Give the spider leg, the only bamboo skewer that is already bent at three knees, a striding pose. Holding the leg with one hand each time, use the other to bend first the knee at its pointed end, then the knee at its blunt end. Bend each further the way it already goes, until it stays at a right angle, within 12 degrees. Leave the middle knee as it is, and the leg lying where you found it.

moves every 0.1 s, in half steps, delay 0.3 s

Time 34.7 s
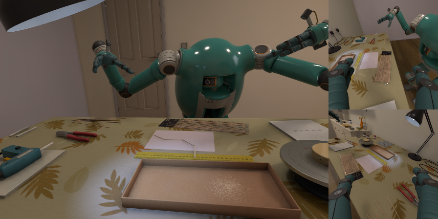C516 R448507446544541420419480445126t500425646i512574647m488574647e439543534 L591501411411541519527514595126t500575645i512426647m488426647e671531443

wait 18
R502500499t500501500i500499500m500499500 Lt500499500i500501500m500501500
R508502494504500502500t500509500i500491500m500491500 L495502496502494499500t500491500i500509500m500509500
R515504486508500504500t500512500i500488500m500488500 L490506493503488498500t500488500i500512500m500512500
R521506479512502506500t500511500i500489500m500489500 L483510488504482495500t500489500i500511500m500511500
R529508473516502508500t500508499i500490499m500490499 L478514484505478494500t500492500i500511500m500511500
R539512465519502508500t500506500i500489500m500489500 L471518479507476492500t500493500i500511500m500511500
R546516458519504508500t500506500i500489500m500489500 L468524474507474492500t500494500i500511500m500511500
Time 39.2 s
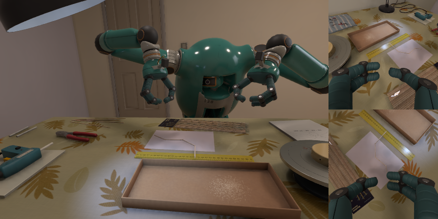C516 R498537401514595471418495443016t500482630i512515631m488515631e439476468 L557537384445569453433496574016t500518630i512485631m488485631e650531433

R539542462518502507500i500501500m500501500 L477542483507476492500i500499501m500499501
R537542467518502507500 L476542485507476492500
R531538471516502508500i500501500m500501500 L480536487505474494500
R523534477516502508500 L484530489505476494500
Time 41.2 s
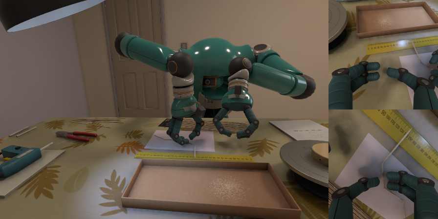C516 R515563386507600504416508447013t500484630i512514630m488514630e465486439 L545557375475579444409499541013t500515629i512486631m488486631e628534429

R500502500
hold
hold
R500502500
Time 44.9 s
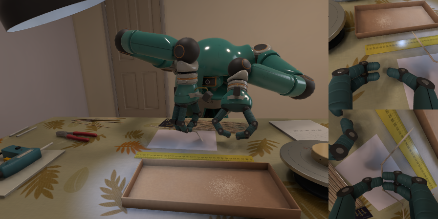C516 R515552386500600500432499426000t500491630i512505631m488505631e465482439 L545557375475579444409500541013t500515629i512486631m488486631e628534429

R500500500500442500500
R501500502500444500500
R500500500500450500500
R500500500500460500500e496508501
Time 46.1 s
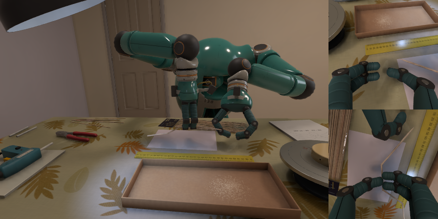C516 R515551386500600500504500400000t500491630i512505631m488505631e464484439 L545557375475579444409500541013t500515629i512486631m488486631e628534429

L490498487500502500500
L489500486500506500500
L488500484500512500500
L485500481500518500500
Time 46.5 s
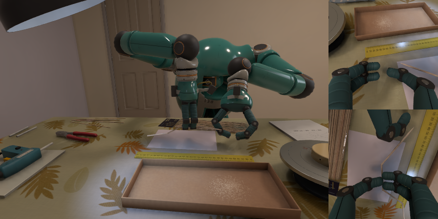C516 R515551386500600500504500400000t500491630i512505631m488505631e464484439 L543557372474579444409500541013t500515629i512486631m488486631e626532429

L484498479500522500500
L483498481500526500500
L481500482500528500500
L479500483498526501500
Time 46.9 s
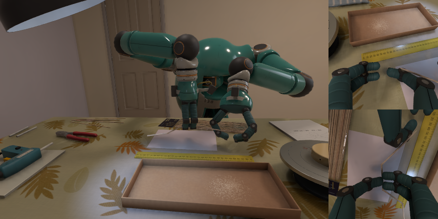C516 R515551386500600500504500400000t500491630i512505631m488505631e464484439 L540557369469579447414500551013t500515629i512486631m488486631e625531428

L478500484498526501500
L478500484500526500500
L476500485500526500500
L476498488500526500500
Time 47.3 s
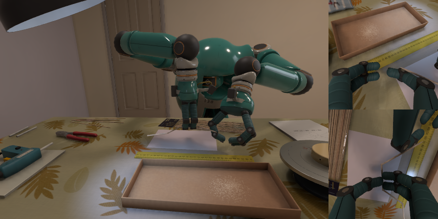C516 R515551386500600500504500400000t500491630i512505631m488505631e464484439 L536557365460579453424500565013t500515629i512486631m488486631e624529427

L477498490500524500500
L481500492500520503500
L486500495498516501500
L493500498500508500500
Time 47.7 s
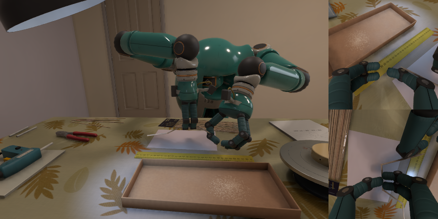C516 R515551386500600500504500400000t500491630i512505631m488505631e464484439 L530557362451579464441500580013t500515629i512486631m488486631e618525426

hold
hold
L506500501
R500500500500502500500t500507496i500494497m500494497 L511500502
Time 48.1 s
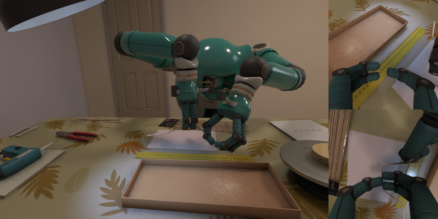C516 R515551386500600500504500400000t500491630i512505631m488505631e464484439 L528556361447579469449500586013t500515629i512486631m488486631e616524426

R500500500500510500500t500506496i500495497m500495497 L520500503
R500500500500522500500t500506497i500495498 L522498506e521512501
R500500500500536500500t500505497i500496498m500496498 L519498505e517512502
R500500500498548501500 L514498505
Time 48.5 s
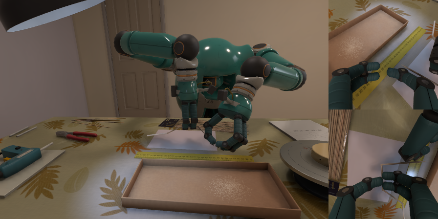C516 R515551386500600500503500400000t500491630i512505631m488505631e464484440 L529556361447579468448500586013t500515629i512486631m488486631e618525426

R500500500498554501500 L507498502
R500500500500558500500
R500500500500554500500e502500499
R500502500500548500500t500504498
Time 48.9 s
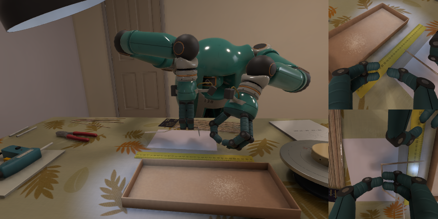C516 R515551386500600499473499404000t500491630i512505631m488505631e464483440 L533556363447579468448500586013t500515629i512486631m488486631e621527427

R500508500500540500500
R500514500500534500500
R500524500500532500500m500497498
R500532500500530500500
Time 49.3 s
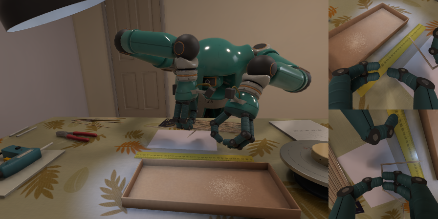C516 R515551386500600500441500419000t500491630i512505631m488505631e465482440 L533556362447579468448500586013t500515629i512486631m488486631e621526427

R500536500498526501500e499518496
R500534500498522501500e496526495
R500526500500514500500e493532498 Le500500500
R500520500500508500500e490532497
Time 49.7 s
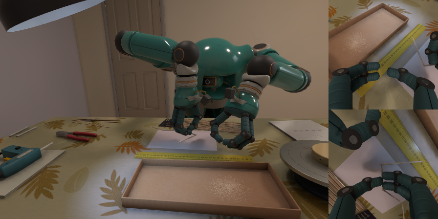C516 R515557385500600500421500438000t500491630i512505631m488505631e465484439 L533556362447579468448500586013t500515629i512486631m488486631e621526427

R498514501e494518499
R497510500e498498501 Le499500498
hold
hold
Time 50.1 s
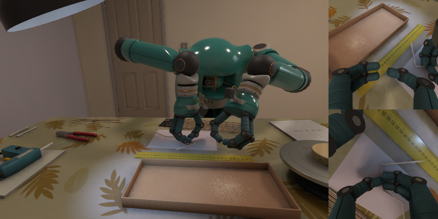C516 R515562386499600500415499447000t500491630i512505631m488505631e464490438 L533556362447579468448500586013t500515629i512486631m488486631e621526427

hold
hold
hold
hold
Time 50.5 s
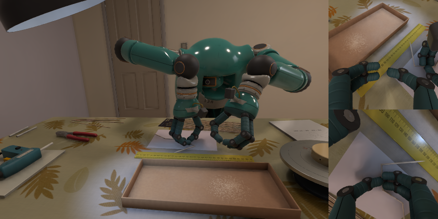C516 R514563385499600500416499446000t500491630i512505631m488505631e464490438 L533556362447579468448500586013t500515629i512486631m488486631e621526427

Rt500502499i500498499m500498499
R501498502t500499500i500499500m500499500 L501498502
R503496500t500498500i500502500m500502500e496508501 L509496506499500498500
R503494500t500497500i500503500m500503500e494510499 L518496511496498495500
R500490500t500495500i500507500m500508500 L523494523495498494500
R500484500500498500500t500495499i500508499m500508499 L521490537494498492500
R498480501500492500500 L514490555493498490500
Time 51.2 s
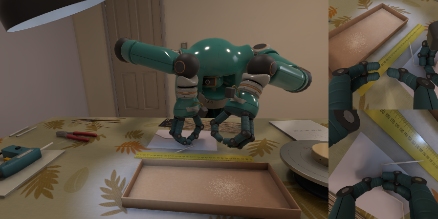C516 R515563386499600499416499446000t500490630i512505631m488505632e464490438 L534555363447579468448500586013t500515629i512486631m488486631e622527426

R497476502502486499500e499478506 L504488568493498490500
R495474504502478499500e499474506 L492490572493498490500
R491476504500470500500e496476508 L483492571494498492500
R488480507500468500500 L476496571494500492500
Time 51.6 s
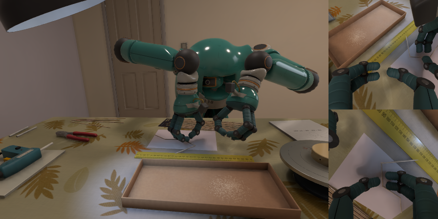C516 R514559386499600500418499443012t500485630i512513630m488513631e463488439 L538553373454580462447509584013t500515629i512486631m488486631e630528427

R488480507500468500500 L469494569493500490500
R486480508500466500500 L465494567493498490500
R483484511500466500500 L463498566493498490500
R480492513502468499500 L461498565493498490500e447498500
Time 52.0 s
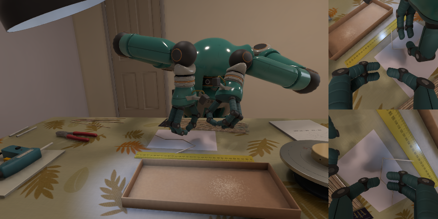C516 R513555387500600500430500429013t500485629i512514630m488514631e462485440 L535552387458581458447516583013t500515629i512486631m488486631e629528427

R478498514502468499500e484488515 L459498562494498492500e441498502
R480504513500468500500 L455500560496498491500e436494506
R483508511500468500500 L454500558493498490500e433486508
R486514508500468500500 L450504556493498490500e434466505
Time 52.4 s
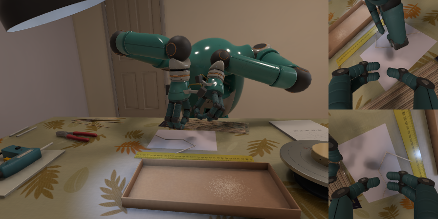C516 R508551389500600500453500412013t500485629i512514630m488514631e458482444 L526551403465581452447525581013t500515629i512486631m488486631e616527427

R489514506500468500500 L446504551494498492500e432446504
R494512502500474500500 L442504546494498492500e426446511
R498510501500482500500 L439506539493498490500e421462522
R500506500500490500500 L442508526493500490500e426480529
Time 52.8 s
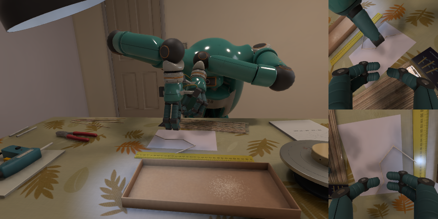C516 R505553392500600500473500404013t500485629i512514630m488514631e456482446 L517551414471580448447532579013t500515629i512486631m488486631e605523428

L451508515494500492500
L464508505495498494500
L474506499
L486504498499500498500
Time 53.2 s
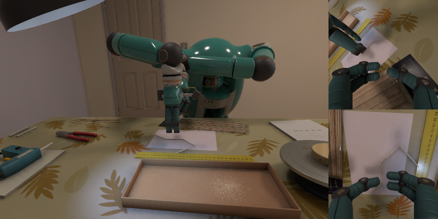C516 R504555392500600500488500401013t500485629i512514630m488514631e455483446 L503553423478579442449541576013t500515629i512486631m488486631e586514434

hold
hold
R502516503491504502500
R503530508484506502500 L500498500500502500500
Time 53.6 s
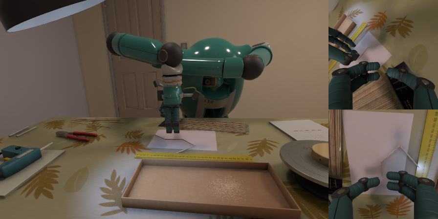C516 R504555392500600500488500401013t500485629i512514630m488514631e455483446 L499554423481578441450544574013t500515629i512486631m488486631e582513436

R502530506488502501500e495494506 L501498502
R501524502496500501500 L501498502498502501500
R500518500 L501500502
R500516500 L502500503500502500500
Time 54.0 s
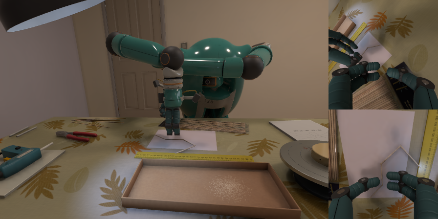C516 R505559393499600493486493401013t500485629i512514630m488514631e454483447 L499554423480578441450544575013t500515629i512486631m488486631e582513436

R500512500
R500508500 L501498502500502500500
hold
L500500500
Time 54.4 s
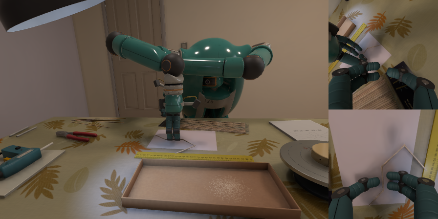C516 R505563393499600492486492401013t500485629i512514630m488514631e454483447 L499553423479578441451544575013t500515629i512486631m488486631e583513435

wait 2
Rt500506500i500495500m500495500
hold
Ri500495500m500495500
Rt500504500i500495500m500495500
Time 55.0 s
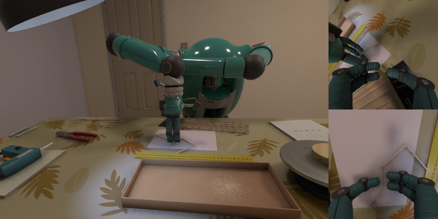C516 R505564393499600492486492401012t500485629i512514630m488514631e454483447 L499553423479578441452544576013t500515629i512486631m488486631e583513435

Ri500495500m500495500
Rt500503500i500495500m500495500
R500496500500502500500t500504500i500495500m500495500
R500486500503504500500t500502499i500498499m500498499
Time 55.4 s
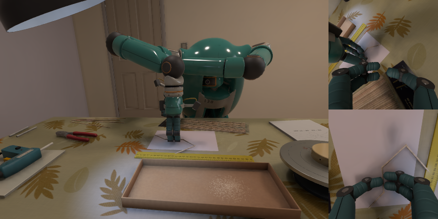C516 R505564393499600492486492401000t500492629i512507631m488507631e454483447 L499553423479578441452544576013t500515629i512486631m488486631e583513435

R500476500507508500500t500505496i500495497m500495497
R500468500513516497500t500508494i500493495m500493495
R500464497512524496500
R502462499506530498500
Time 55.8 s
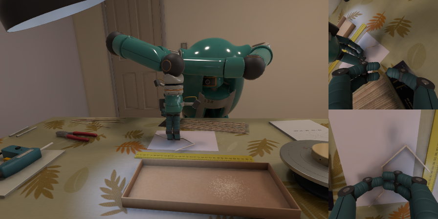C516 R505561393499600494483494402000t500492630i512506631m488506632e455482446 L499553423479578441452544576013t500515629i512486631m488486631e583513435

R500466500503534500500
R500472500500536500500
R498484501500538500500
R498494501500544500500
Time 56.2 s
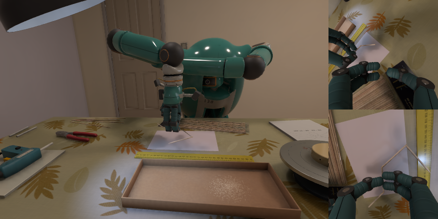C516 R505554393500600500465500406000t500492630i512506631m488506631e456481446 L499553423479578441452544576013t500515629i512486631m488486631e583513435

R500500500498554501500e500500500
R502500499498560501500
R500500500500564500500
R500500500500566500500
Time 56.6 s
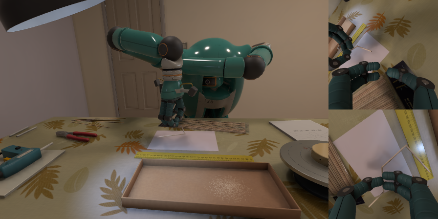C516 R505551393500600500433500426000t500492630i512506631m488506631e456479447 L499553423479578441452544576013t500515629i512486631m488486631e583513435

R500500500501564502500e502500499
R500500500500560500500
R500500500498550501500
R500500500498538501500
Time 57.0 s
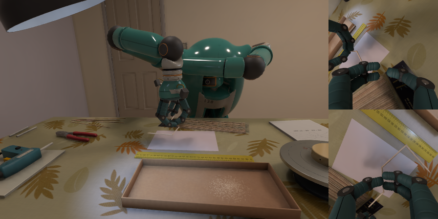C516 R505551393500600501406500467000t500492630i512506631m488506631e456478447 L499553423479578441452544576013t500515629i512486631m488486631e583513435

R500500500500524500500
hold
R500500500500502500500
hold
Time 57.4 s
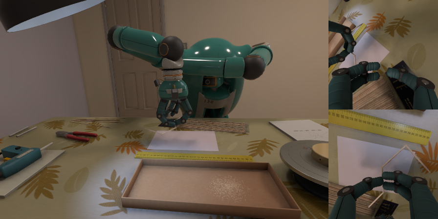C516 R505551393500600500400500496000t500492630i512506631m488506631e457477447 L499553423479578441452544576013t500515629i512486631m488486631e583513435

hold
L498502494
L494506489
L493510485
L493512480
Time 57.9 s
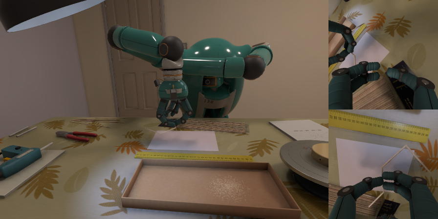C516 R505551393500600500400500497000t500492630i512506631m488506631e457477447 L499553423479578441452544576013t500515629i512486631m488486631e583513435

L496512475
L501510474
L504506479
L506502488
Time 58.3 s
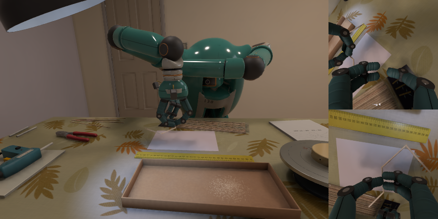C516 R505551393500600500400500497000t500492630i512506631m488506631e457477447 L498556419479578441452544576013t500515629i512486631m488486631e583513435

L508502491
L508500491
L510500490
L510500493
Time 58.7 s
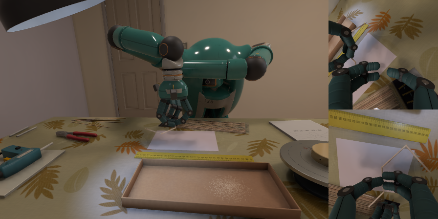C516 R505551393500600500400500497000t500492630i512506631m488506631e457477447 L499557415479578441452544576013t500515629i512486631m488486631e585514434

L511500494500504500500
L512500496500508500500
L514500495500512500500
L514500495500514500500
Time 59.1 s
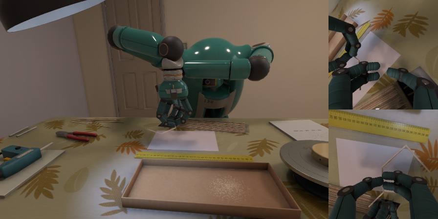C516 R505551393500600500400500497000t500492630i512506631m488506631e457477447 L501557414478578441452544576013t500515629i512486631m488486631e586514433

L514500495500514500500
L512500496500514500500
L511500494500514500500
L511500492500514500500
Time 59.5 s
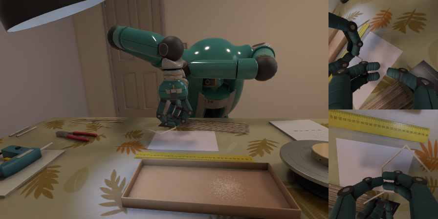C516 R505551393500600500400500497000t500492630i512506631m488506631e457477447 L504557413472578443460545580013t500515629i512486631m488486631e593514430

L510500490500514500500
L508500491500514500500
L507500492500512500500
L504500495500508500500
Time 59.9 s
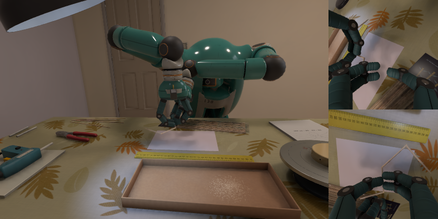C516 R505551393500600500400500497000t500492630i512506631m488506631e457477447 L506557411467578446468545584013t500515629i512486631m488486631e598514428

hold
hold
hold
Rt500507495i500494496m500494496 L502498509e498508501
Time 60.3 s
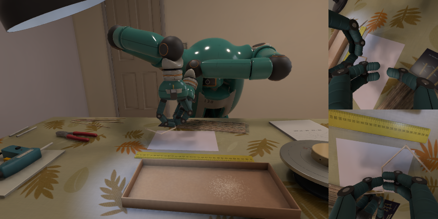C516 R505551393500600500400500497000t500492630i512506631m488506631e457477447 L507557410463577449475545586013t500515629i512486631m488486631e602514427

Rt500506496i500495497m500495497 L502498516
R500500500500488500500 L502494526500502500500
R500500500500474500500t500505497i500496498m500496498 L504490532
R500500500500460500500 L507488535
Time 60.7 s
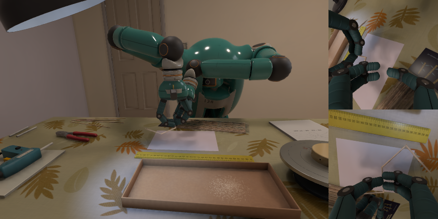C516 R505551393500600500400500497000t500492630i512506631m488506631e457477447 L507557412463578449475544586013t500515629i512486631m488486631e602515427

R500500500502450499500t500504497e497506500 L507490532
R500500500502442499500 L505490526
R499500498500436500500i500497498m500497498 L505492519
R500500500500434500500
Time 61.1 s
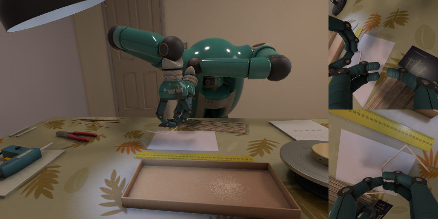C516 R505551393500600500404500474000t500492630i512506631m488506631e457477447 L508554418463577449475545586013t500515629i512486631m488486631e602514427

R500500500500434500500e497506500 L500500503
R500500500500440500500
R500502500502448499500
R500508500502456499500 L502500499500502500500
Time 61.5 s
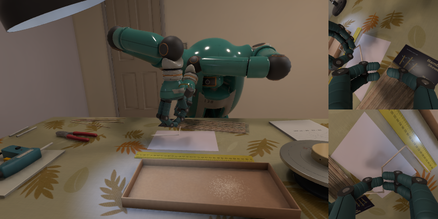C516 R505551393500600500431500427000t500492630i512506631m488506631e456479447 L509553422463577449475545586013t500515629i512486631m488486631e602514427

R500516500500462500500
R500524500500466500500
R500532500500466500500e500520493
R500534500500470500500e500520493
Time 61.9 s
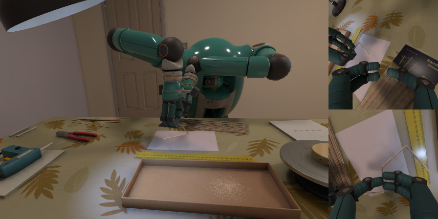C516 R505552393500600500457500410000t500492630i512506631m488506631e456479447 L509553421462577449476545586013t500515629i512486631m488486631e602514427

R498534501500476500500
R500526500500486500500
R500520500500492500500
R500514500
